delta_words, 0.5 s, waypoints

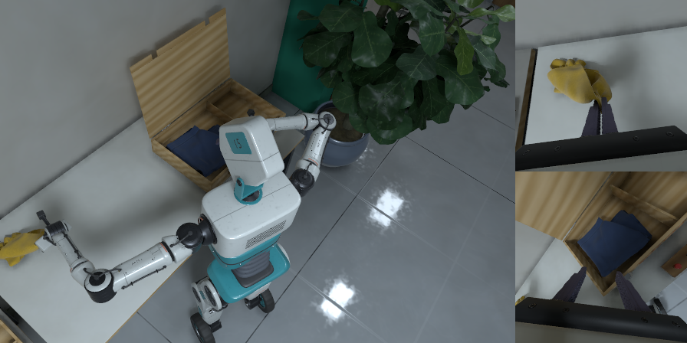R 57 1467 1152, -45 85 25, 88 47 0, 70. L -618 1633 728, -38 89 27, 59 0 81, 5. Base. Camera 2528, 11 82 57, 99 -13 0

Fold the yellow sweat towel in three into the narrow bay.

R left 13 up 14 near 4 tipaway 7 ccw 16 tipleft 5 L right 32 up 86 away 11 tipaway 4 cw 2 tipleft 5 close 4 B500500500
